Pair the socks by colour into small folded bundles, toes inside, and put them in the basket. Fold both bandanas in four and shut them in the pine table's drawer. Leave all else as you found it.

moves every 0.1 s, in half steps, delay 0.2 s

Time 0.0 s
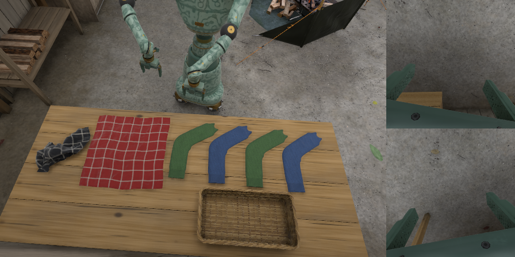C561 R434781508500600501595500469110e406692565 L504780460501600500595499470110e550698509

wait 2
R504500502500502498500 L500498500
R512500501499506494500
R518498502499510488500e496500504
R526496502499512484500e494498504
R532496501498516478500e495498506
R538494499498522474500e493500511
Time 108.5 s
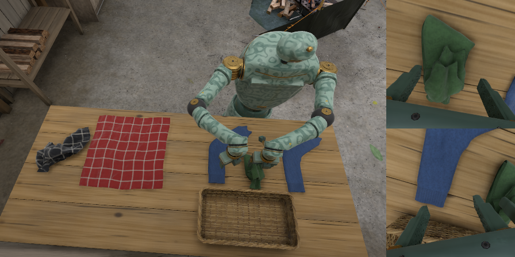C561 R546750340500600500590500545070e507717398 L586765341501600500600499494090e648708380

L502530502
L502522502
L499514504
L502506502
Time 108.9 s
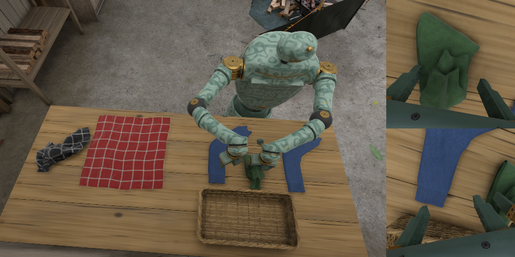C561 R546750340500600500590500545070e507717398 L586773341501600500600499494090e648712380

L502502502
hold
L500498502500500502488
hold
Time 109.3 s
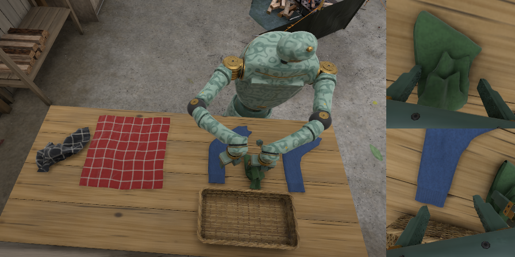C561 R546750340500600500590500545070e507717398 L586775341500600500600500494090e648714380

L502498502500500500500
hold
hold
L502500502500500500487
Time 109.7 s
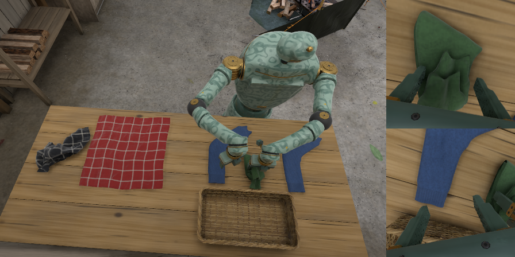C561 R546750340500600500590500545070e507717398 L586775341500600500600500494078e648714380

hold
L502498502500500500490
L502498502500500500490
L500498502500500500497
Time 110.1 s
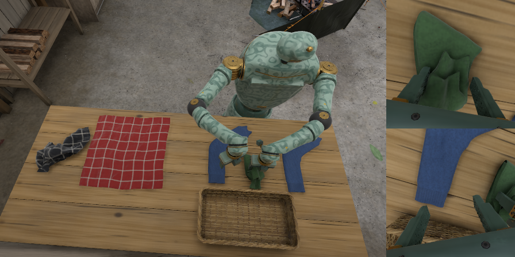C561 R546750340500600500590500545070e507717398 L586775341500600500600500494055e648714380

hold
hold
hold
L502500502500500500490
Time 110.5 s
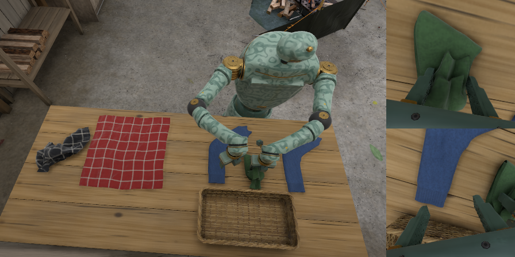C561 R546750340500600500590500545070e507717398 L586775341500600500600500494052e648714380

L502498502500500500490
L501498504500500500497
hold
hold
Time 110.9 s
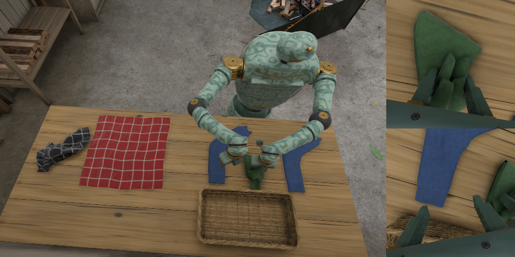C561 R546750340500600500590500545070e507717398 L586775341500600501600500494042e648714380

hold
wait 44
L502500502498500500490
L502500502498500500490
L502498502500500500490
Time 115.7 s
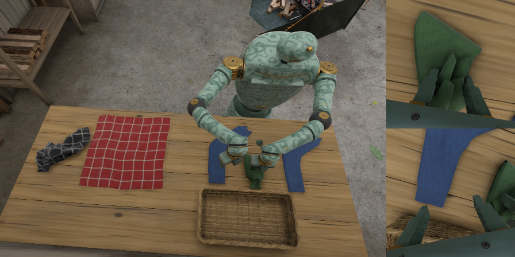C561 R546750340500600500590500545070e507717398 L586775341500600501600500494039e648714380

hold
hold
hold
L500500502500500500490
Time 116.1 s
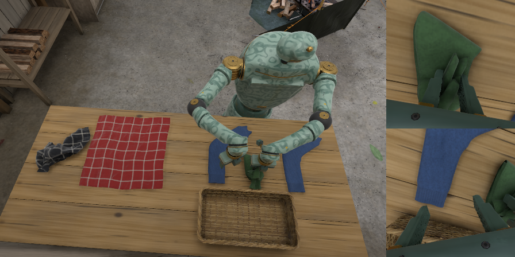C561 R546750340500600500590500545070e507717398 L586775341500600500600500494025e648714380

L500498502500500500490
L502498502500500500497
L502498502
hold
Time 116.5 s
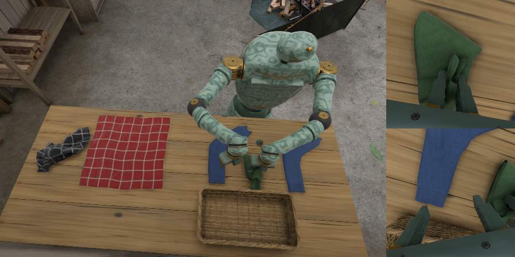C561 R546750340500600500590500545070e507717398 L586775341500600500600500494012e648714380

hold
L500500502500500500494
L502500502500500500494
hold
L502498502
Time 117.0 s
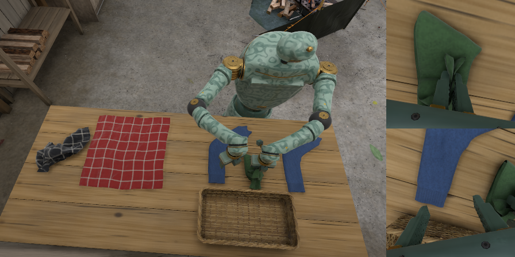C561 R546750340500600500590500545070e507717398 L586775341500600500600500494007e648714380

hold
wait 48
L501498504
hold
L501494506498502500500
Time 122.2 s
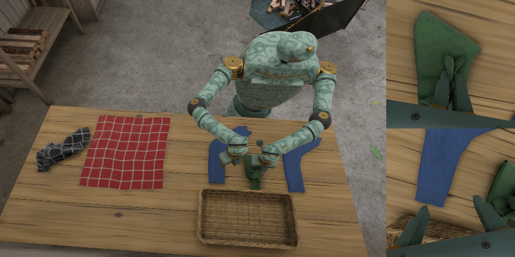C561 R546750340500600500590500545070e507717398 L586775341500600501600500494007e648714380

L501488508498506500500
L502478512500506502500
L504472515500506502500
L505464517500506500500
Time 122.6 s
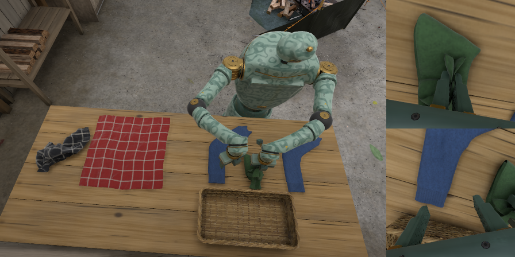C561 R546750340500600500590500545070e507717398 L586774342501600500600499492007e649713380

L505458521500506500500
L506450523500506500500
L506452523500506500500
L504468515
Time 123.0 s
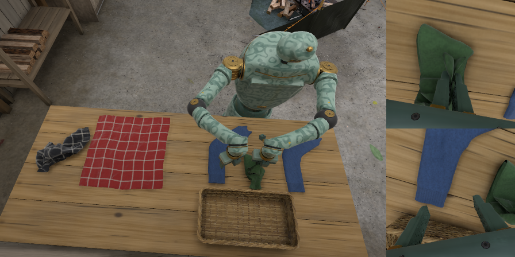C561 R546750340500600500590500545070e507717398 L587765346500600499599500487007e653707379

L501488508
hold
hold
hold
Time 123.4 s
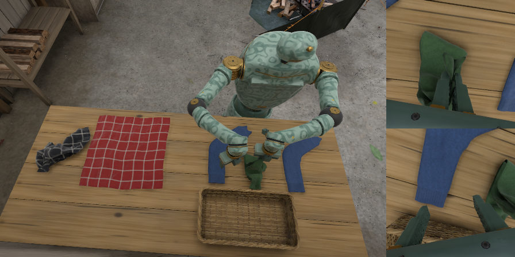C561 R546750340500600500590500545070e507717398 L588760348500600499599500485007e654704379

L502498502
L502498500
hold
hold
hold
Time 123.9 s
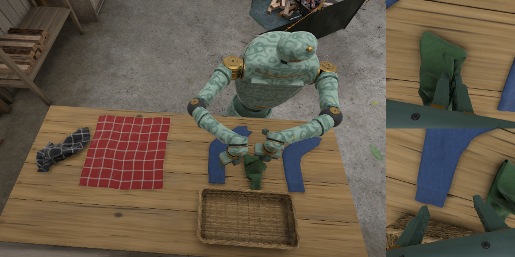C561 R546750340500600500590500545070e507717398 L588760348500600500599500485007e654704379

L504474515500508500500
L509452528500516500500
L514444537500520500500
L514452539500520500500
L514460539500522498500
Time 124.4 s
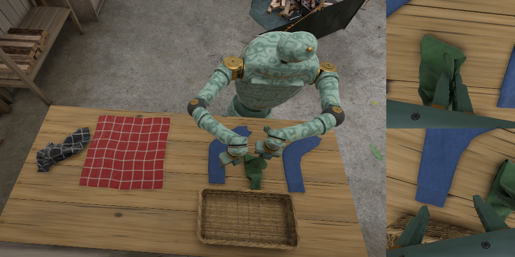C561 R546750340500600500590500545070e507717398 L589755350500600500598500480007e656701379

L515470541500522498500
L517478543502520500500
L521486544502520500500
L524496549500526500500
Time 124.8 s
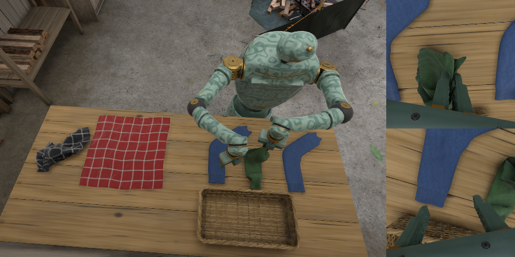C561 R546750340500600500590500545070e507717398 L591747358500600499594500465006e661695379

L530506552500530500500
L540514553500532498500
L546520552500532498500
L549524549500530500500
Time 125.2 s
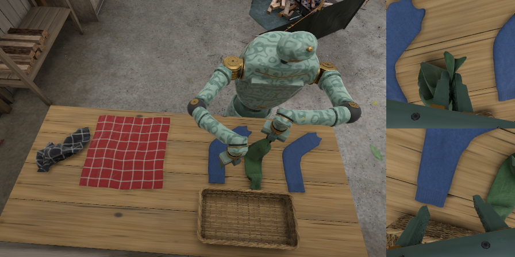C561 R546750340500600500590500545070e507717398 L596746368499600499586500449006e668695379

L549528547502530500500
L546534540502528498500
L545540536500524498500e537540496
L543544532500522498500e539548496
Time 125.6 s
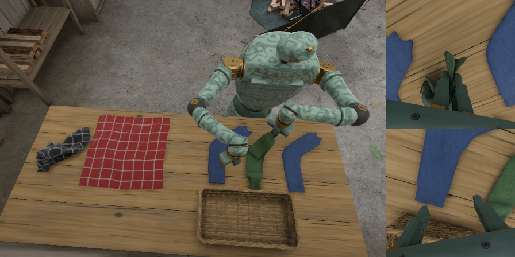C561 R546750340500600500590500545070e507717398 L607751379499600500571500429006e681700378

L542548527500520500500
L538552525500520500500
L533550522500518498500
L527548519500514498500
